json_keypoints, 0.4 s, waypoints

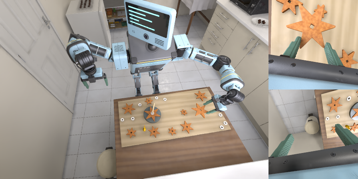R 392 -407 1153, 0 0 -100, 0 100 0, 110. L 543 344 876, -9 -49 -87, -99 16 1, 63. Base. Camera 899 -219 1769, -57 4 -82, 14 99 -5
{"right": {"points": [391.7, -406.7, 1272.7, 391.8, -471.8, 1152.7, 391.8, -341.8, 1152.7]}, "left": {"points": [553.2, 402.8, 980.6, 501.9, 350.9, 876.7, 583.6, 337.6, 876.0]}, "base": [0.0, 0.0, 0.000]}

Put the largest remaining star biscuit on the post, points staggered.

{"right": {"points": [391.8, -406.9, 1272.2, 391.9, -471.9, 1152.2, 391.9, -341.9, 1152.2]}, "left": {"points": [511.7, 278.3, 1053.2, 475.2, 217.4, 949.5, 550.1, 219.5, 948.9]}}
